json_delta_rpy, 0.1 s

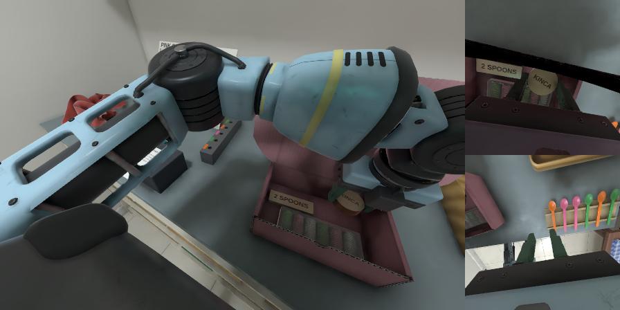R 366 -336 185, 1 0 -100, -1 -100 0, 29. L 486 -104 76, 20 2 -98, 8 -100 0, 55. Base. Head 27 43. Camera 216 38 373, 65 34 -69, 46 -89 0

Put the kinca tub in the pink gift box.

{"left": {"position": {"x": -0.7, "y": -0.5, "z": -9.1}, "grip": 0.47}}
